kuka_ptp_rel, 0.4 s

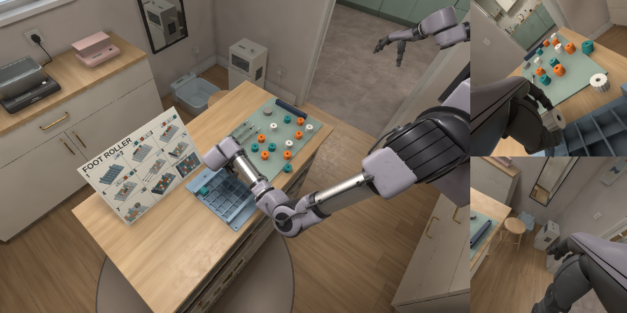R joints -30 114 127 40 -33 81, 487 -386 1201, 0 0 -100, 100 0 0, 96, tips 15 -12 123, 26 105 124, 5 106 125, -16 106 122, -40 102 103. L joints 11 31 84 64 -77 -71, 481 391 932, 8 3 -100, -44 90 0, 18, tips 15 -23 124, 22 -68 126, 5 -45 63, -12 -42 56, -28 -40 52. Torso joints 781. Base. Camera -32 679 1837, 50 -29 -81, -50 -86 0

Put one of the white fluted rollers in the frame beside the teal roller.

R: PTP_REL {A1 0.02, A2 -0.03, A3 0.01, A4 0.02, A5 -0.03, A6 -0.05}
L: PTP_REL {A1 -7.98, A2 11.75, A3 -2.38, A4 15.10, A5 12.51, A6 -12.73}
L: GRIP(3.8)
L: SET_thumb({thumb_x 0.0, thumb_y 6.5, thumb_z 2.3})
L: SET_index({index_x 1.0, index_y -5.4, index_z 1.7})
L: SET_middle({middle_x 0.0, middle_y 0.0, middle_z 1.6})
L: SET_ring({ring_x 0.0, ring_y 0.0, ring_z 1.6})
L: SET_little({little_x 0.0, little_y 0.0, little_z 0.6})
